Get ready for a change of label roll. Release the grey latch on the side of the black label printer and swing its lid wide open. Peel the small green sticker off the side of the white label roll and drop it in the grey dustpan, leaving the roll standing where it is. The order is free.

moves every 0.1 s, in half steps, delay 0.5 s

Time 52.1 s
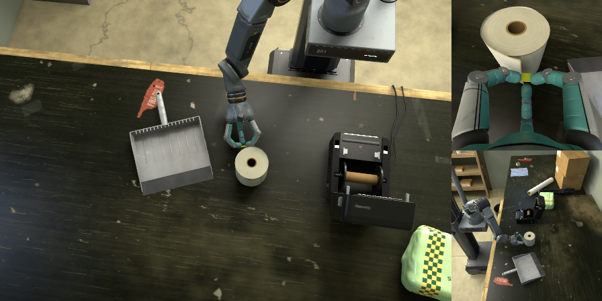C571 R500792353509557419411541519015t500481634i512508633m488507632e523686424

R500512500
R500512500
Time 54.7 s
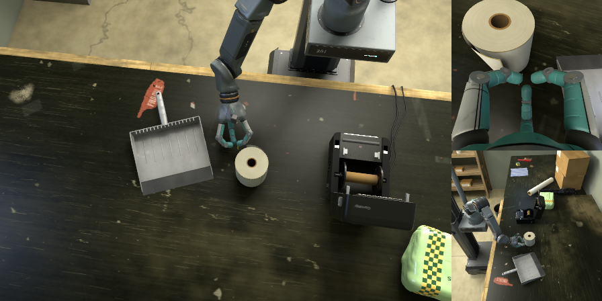C571 R493792354507564423408533519017t500484632i514508633m486508632e523685425

R466478498509498511500
R441464497516496516500
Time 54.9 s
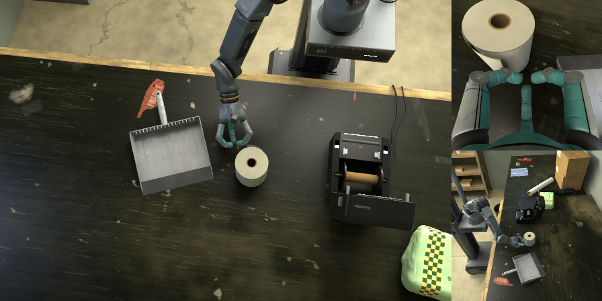C571 R493792354507564423408533519017t500484632i514508633m486508632e523685425

R427458494521496522500
R413460492523494526500
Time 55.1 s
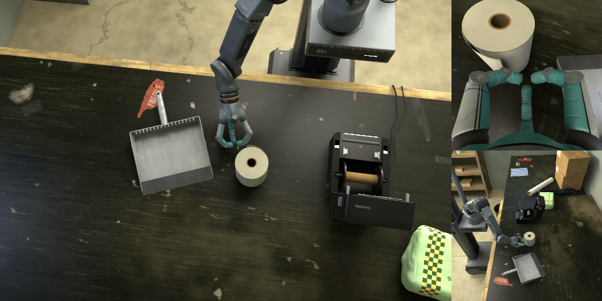C571 R493792354507564423408533519017t500484632i514508633m486508632e523685425

R406468491525494527500
R402478491525494527500
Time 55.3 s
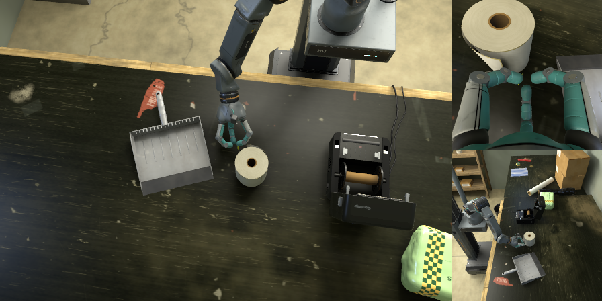C571 R492792354507564424408533519017t500484632i514508633m486508632e523685425

R400486491525496527500
R400492491525496527500
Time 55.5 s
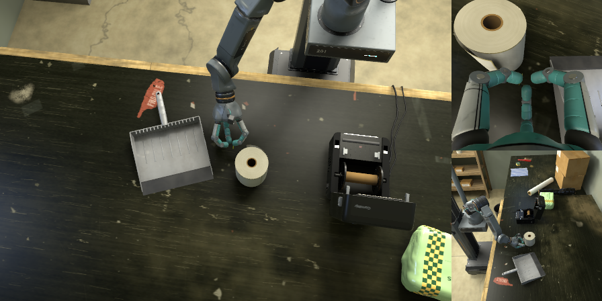C571 R488789354505568426406528520017t500484632i514508633m486508632e524684426

R400496491525496527500
R402500491523496528500
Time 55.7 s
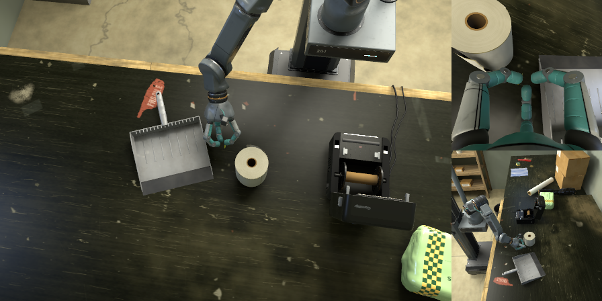C571 R480786353501573431404520519017t500484632i514508633m486508632e524683426

R407504493523496528500
R419512493519496522500
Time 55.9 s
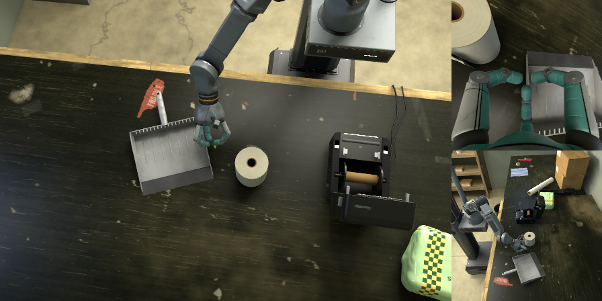C571 R471784353497578437402511518017t500484632i514508633m486508632e523684425

R433520494514496519500
R445530496510498513500
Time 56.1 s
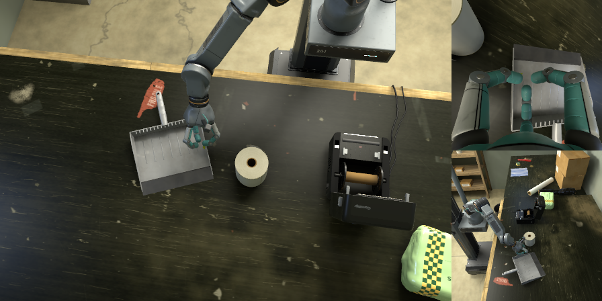C571 R462783352492582443402502518017t500484632i514508633m486508632e522687424

R455536497507498509500
R464542498505500507500
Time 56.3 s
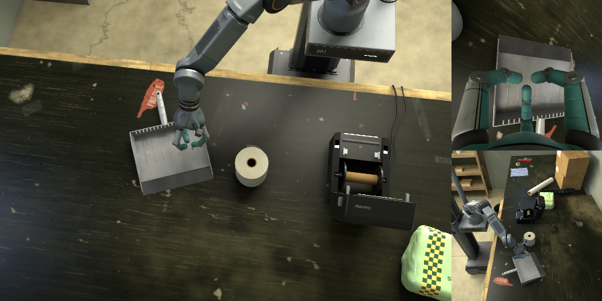C571 R454783352486585449401493516017t500484632i514508633m486508632e519692422

R470544497505500506500
R474542499
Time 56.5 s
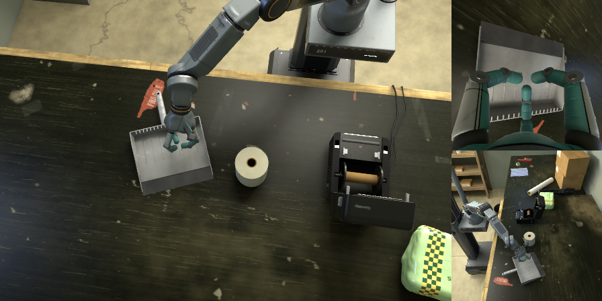C571 R447784352482587454402487514017t500484632i514508633m486508632e517697420

R478534499502500504500
R486522500
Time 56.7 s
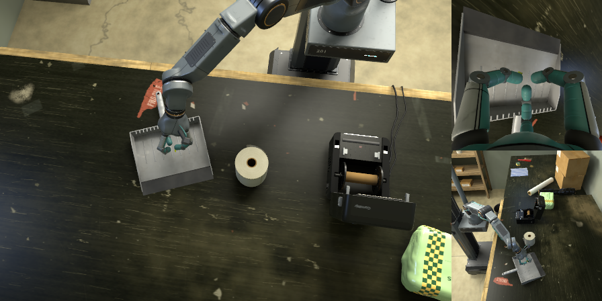C571 R440787351478588457403481512017t500484632i514508633m486508632e515703419

hold
hold
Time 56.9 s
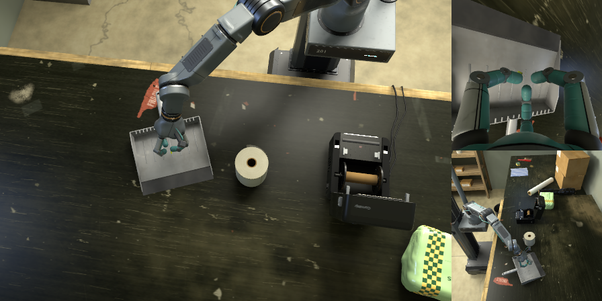C571 R437791351476588459403479511017t500484632i514508633m486508632e513708418

hold
hold
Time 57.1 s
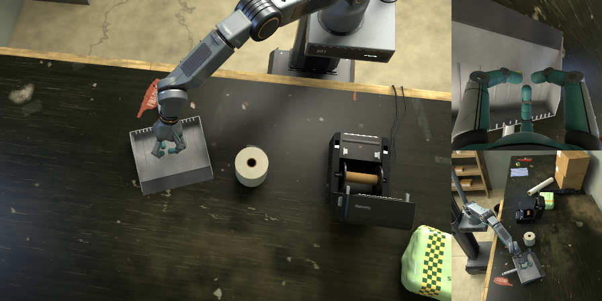C571 R434795351475588460403478511017t500484632i514508633m486508632e512714417

R502504502t500489501i509505500m491506500
R502510502
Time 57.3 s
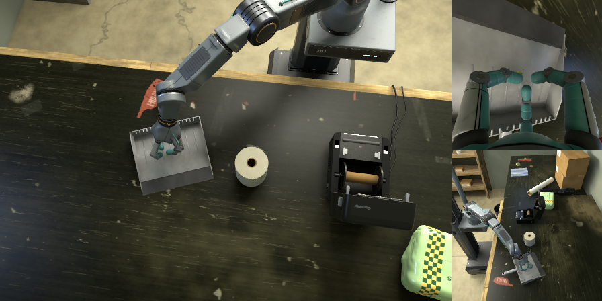C571 R432797351475588461403477511017t500484632i514508633m486508632e511717417

R502514502t500491500
R502514500
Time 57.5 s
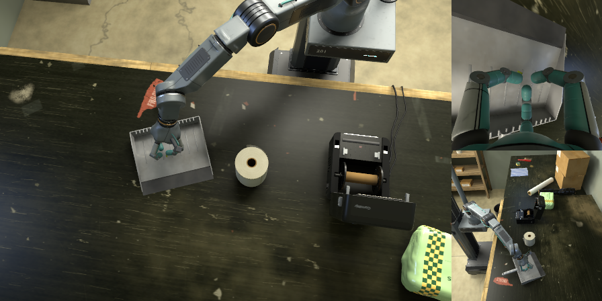C571 R432798351474588461403477511017t500484632i514508633m486508632e511718417

R502514500
R502514500
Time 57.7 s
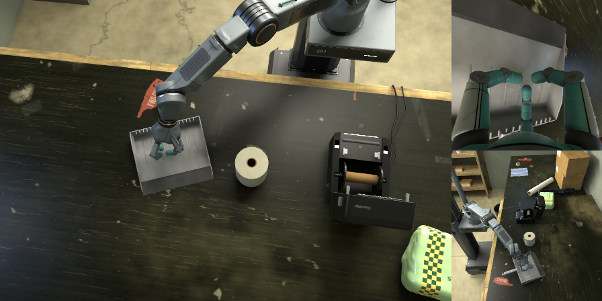C571 R432798351474588461403477511017t500484632i514508633m486508632e511718417

R500512500
R500508500
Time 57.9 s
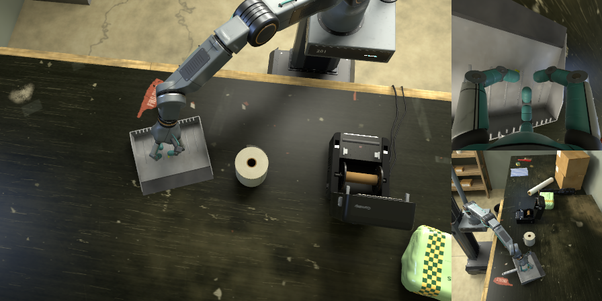C571 R432798351474588461403476511026t500478633i518510633m482510632e511718417

hold
R502494502
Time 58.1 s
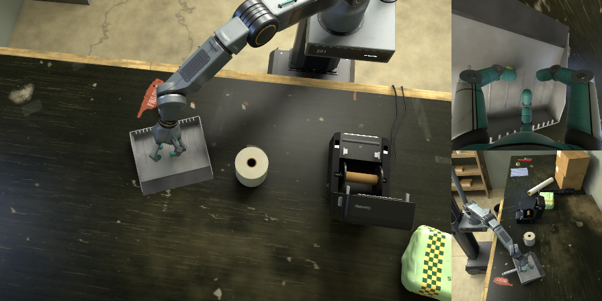C571 R432800351474588461403477511037t500473633i523513633m477513632e510719417

R502482502
R502468502t500501500
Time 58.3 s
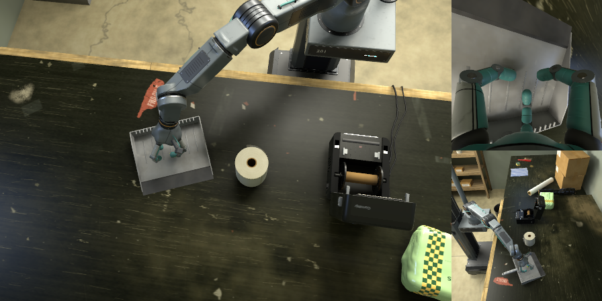C571 R432802351474588461403477511038t500473633i523513633m477514632e510720417

R502458502
R502452500
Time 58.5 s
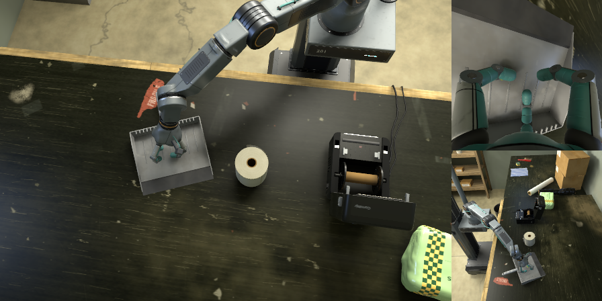C571 R432803351474588461403476511038t500473633i523513633m477514632e510720416

R502456500
R500462500
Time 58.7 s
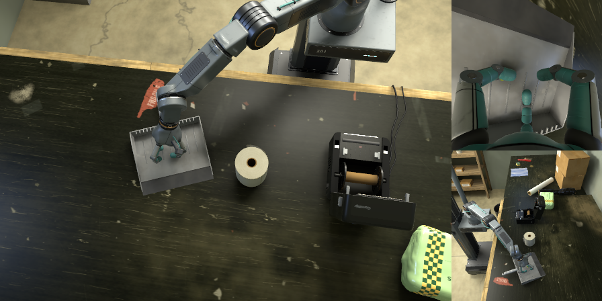C571 R432803351474588461403476511038t500473633i523513633m477514632e510721417

R500476502t500499500
hold
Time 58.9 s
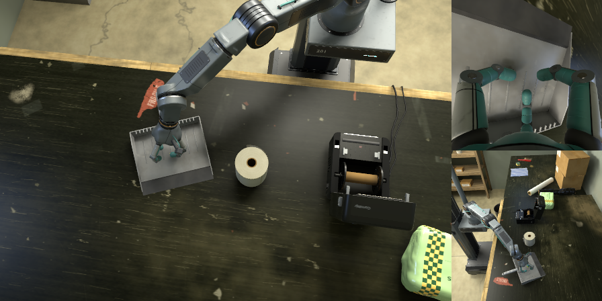C571 R432801351474588461403476511038t500473633i523513633m477514632e510719417

hold
hold
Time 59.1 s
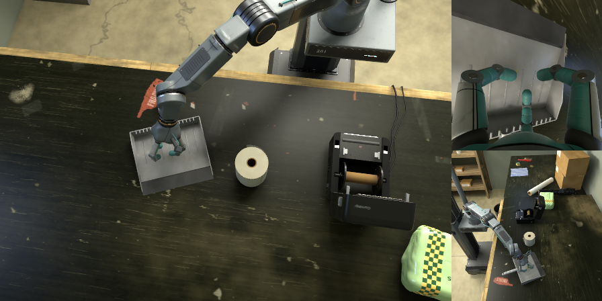C571 R432797351474588461403476511037t500473633i523513633m477514632e511717417

hold
hold
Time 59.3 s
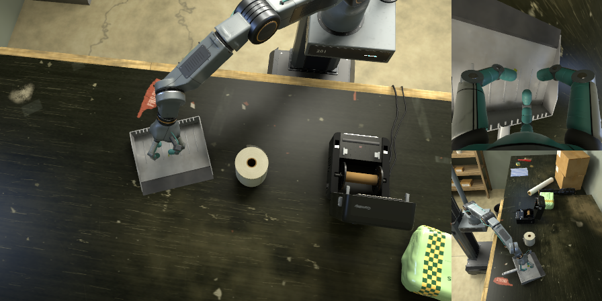C571 R432793351474588461403476511037t500474633i523513633m477514632e511715417

R502506500
R502516500
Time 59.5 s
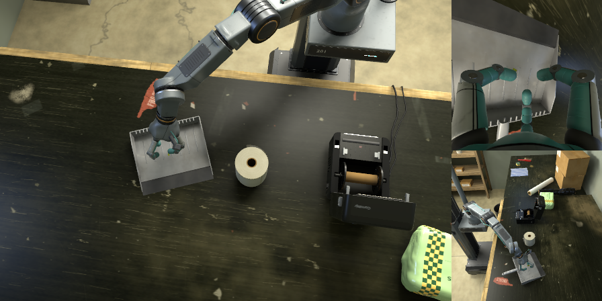C571 R432792351474588461403476511038t500473633i523513633m477514632e511714417

R500526500
R498530500
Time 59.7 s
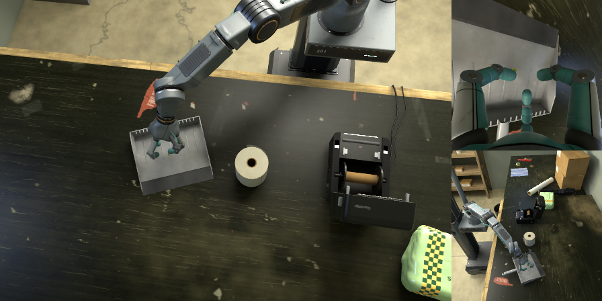C571 R432792351474588461403476511038t500473633i523513633m477514632e511714417

R496530500
R494526501
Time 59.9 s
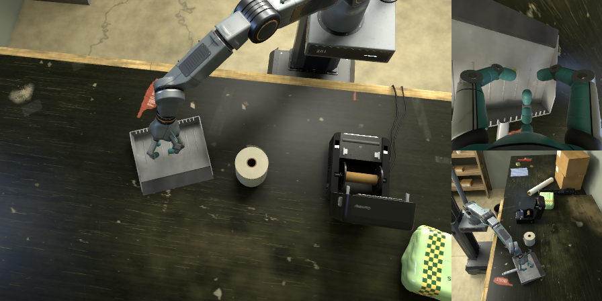C571 R432792351474588461403476511038t500473633i523513633m477514632e511714417

R490524499
R486520500
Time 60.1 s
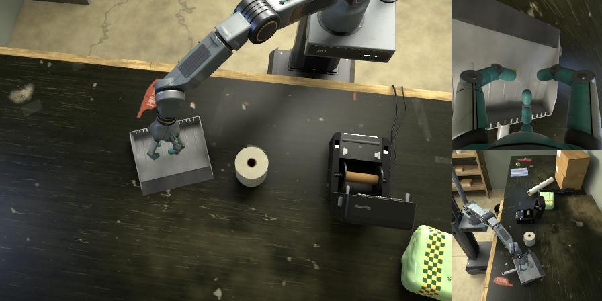C571 R432794351474588461403477511038t500473633i523513633m477514632e511715417

R484516498
R484512498
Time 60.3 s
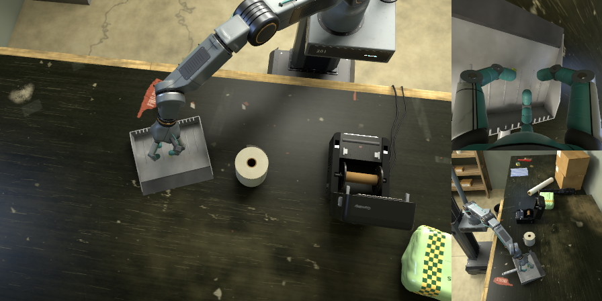C571 R432796351474588461403477511038t500473633i523513633m477514632e511717417

R486510498
R486506500
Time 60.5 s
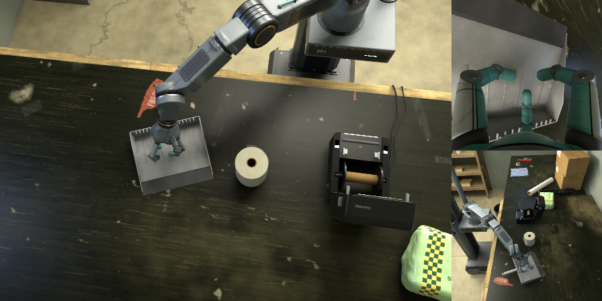C571 R431799351474588461403477511038t500473632i523513633m477514632e510719417

R490500499
R490492501
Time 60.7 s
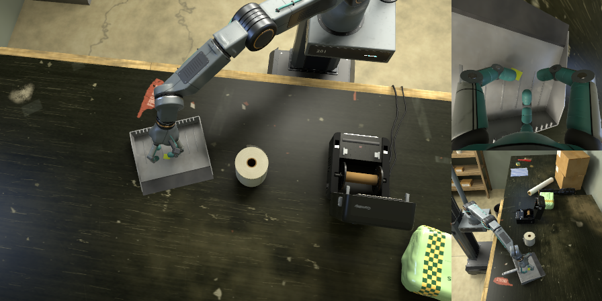C571 R430801351474588461403477511038t500473632i523513633m477514632e509723417

R494480501
R496470500
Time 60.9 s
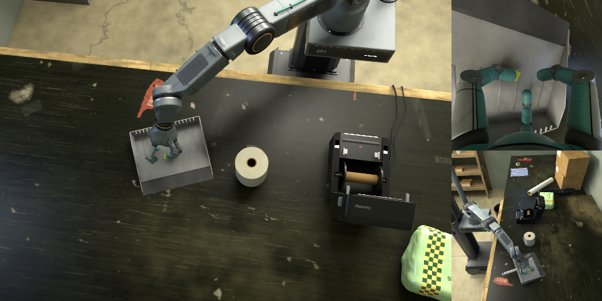C571 R428803350474588461403477511038t500473632i523513633m477514632e509727417

R500460500
R502456500
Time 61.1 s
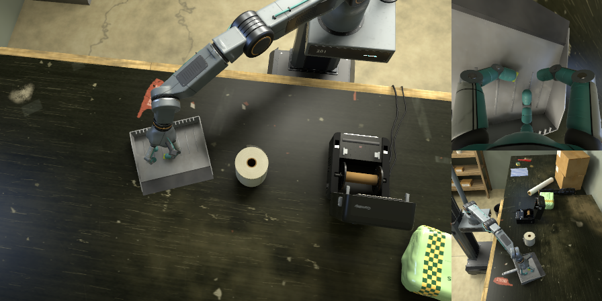C571 R427803350474588461403477511038t500473632i523513633m477514632e508731417

R504458502
R504464502
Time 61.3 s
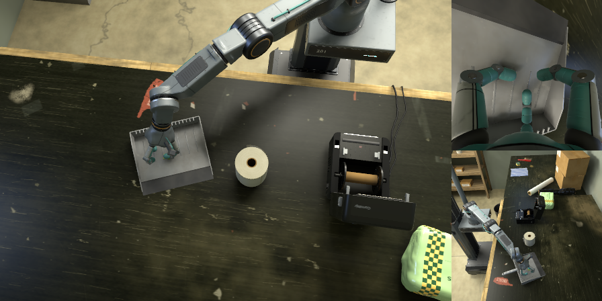C571 R426803350474588461403476511038t500473632i523513633m477514632e508733417

R504476502
hold
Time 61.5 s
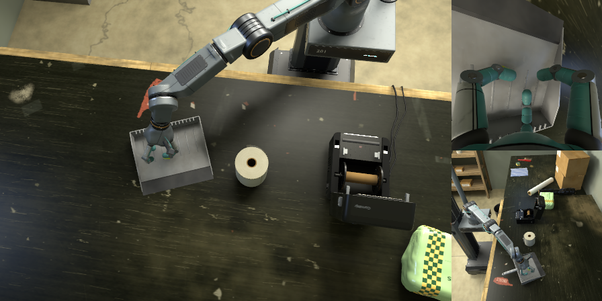C571 R426800350474588461403476511038t500473632i523513633m477514632e508733417

hold
hold
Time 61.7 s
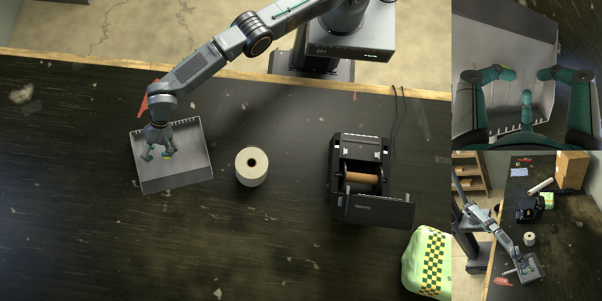C571 R426797350474588461403476511038t500473632i523513633m477514632e508731417

R504480504t500495501i505503501m495503501
R507458509t500492507i512507512m488507512
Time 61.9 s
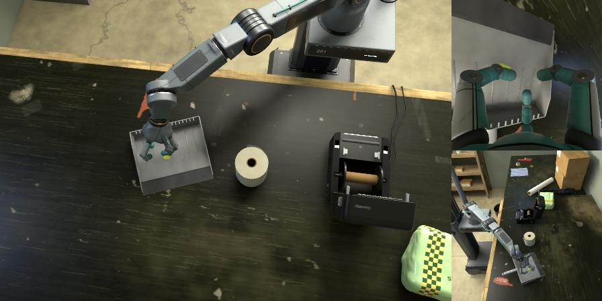C571 R426794350474588461403476511038t500473632i523513633m477514632e508729417

R512426517t500481514i518511514m482510514
R517406528
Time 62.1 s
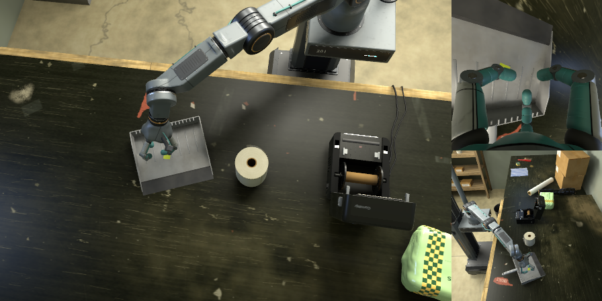C571 R426793350474588461403476511038t500473632i523513633m477514632e508728417

R527394541
R534396552m498501501
R536408554
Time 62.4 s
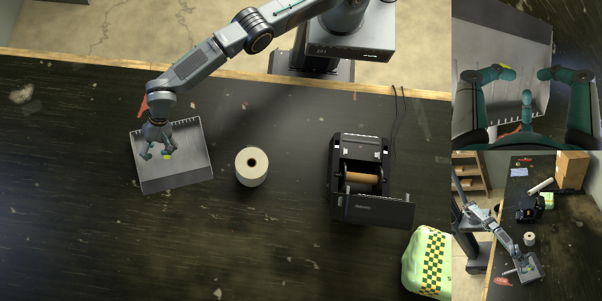C571 R426793350474588461403477511040t500472633i524514633m476514633e508727417

R534422550t500499499
R527442541
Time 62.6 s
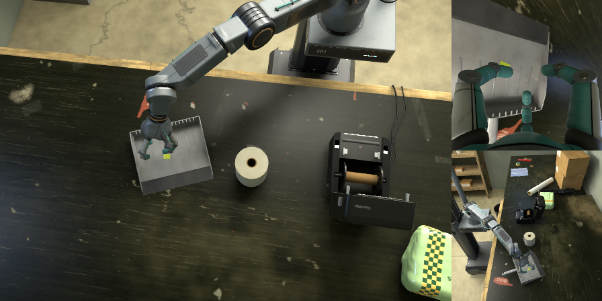C571 R427787351474588461403477511061t500463640i534520643m466520642e509721418

R520458530t500499500
R512476517
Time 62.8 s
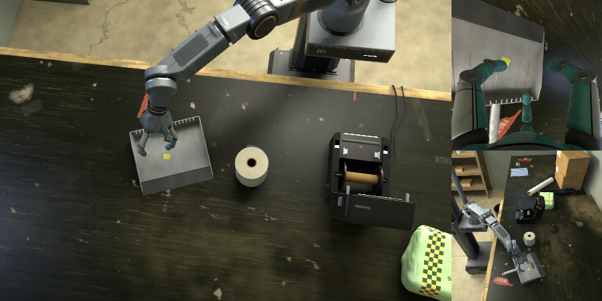C571 R429779354474588461403476511078t500454647i541524647m459524646e511710420

hold
hold
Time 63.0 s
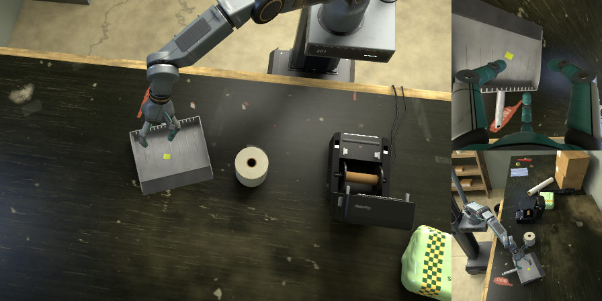C571 R431772358474588460404476511079t500453647i542524647m459524646e514698424

hold
hold
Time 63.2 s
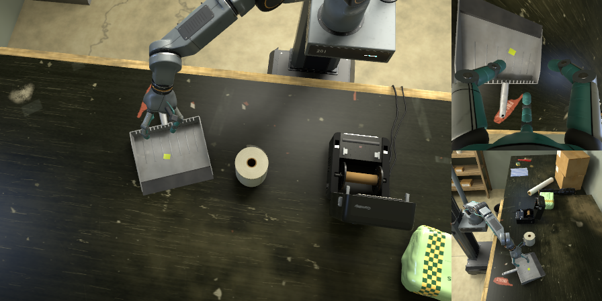C571 R434766362474588460404476511080t500453647i542524647m459524646e517691427

hold
hold
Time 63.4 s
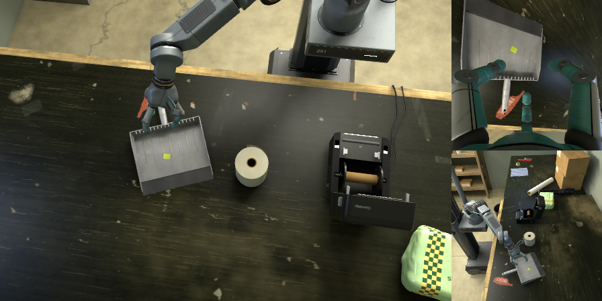C571 R436762365474588460404476511080t500452647i542524647m459524646e518688428

hold
hold
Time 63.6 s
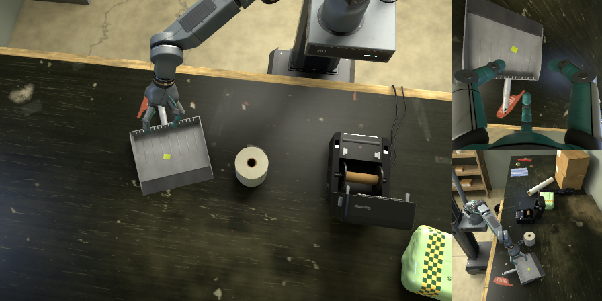C571 R436762365474588461403476511080t500452647i542524647m459524646e518688428

hold
hold
